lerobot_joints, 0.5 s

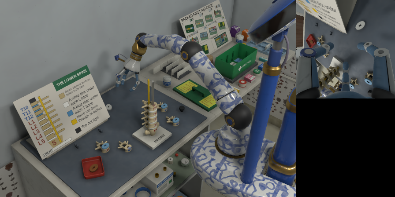R joints 18 52 4 57 29 73 84, 680 -48 978, 16 49 -86, -28 -81 -51, 69, tips 0 -43 147, 37 21 146, -37 21 146. Torso joints 521. Base. Camera -268 1214 2102, 43 -67 -61, -85 -53 -1
{"j1.pos": 18.1, "j2.pos": 51.7, "j3.pos": 3.6, "j4.pos": 56.6, "j5.pos": 29.4, "j6.pos": 72.9, "j7.pos": 84.0, "grip.pos": 48, "thumb_x.pos": 0.0, "thumb_y.pos": -42.5, "thumb_z.pos": 146.7, "index_x.pos": 36.6, "index_y.pos": 21.3, "index_z.pos": 146.4, "middle_x.pos": -36.5, "middle_y.pos": 21.3, "middle_z.pos": 146.3, "t1.pos": 520.5, "forward.pos": 0.0, "left.pos": 0.0, "turn_left.pos": 0.0}

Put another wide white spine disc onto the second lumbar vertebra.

{"j1.pos": 21.0, "j2.pos": 58.6, "j3.pos": 8.0, "j4.pos": 62.8, "j5.pos": 38.0, "j6.pos": 51.3, "j7.pos": 88.2, "grip.pos": 48, "thumb_x.pos": 0.0, "thumb_y.pos": -42.1, "thumb_z.pos": 146.9, "index_x.pos": 36.6, "index_y.pos": 21.5, "index_z.pos": 146.8, "middle_x.pos": -36.5, "middle_y.pos": 21.5, "middle_z.pos": 146.7, "t1.pos": 521.4, "forward.pos": 0.1, "left.pos": 0.0, "turn_left.pos": 0.0}
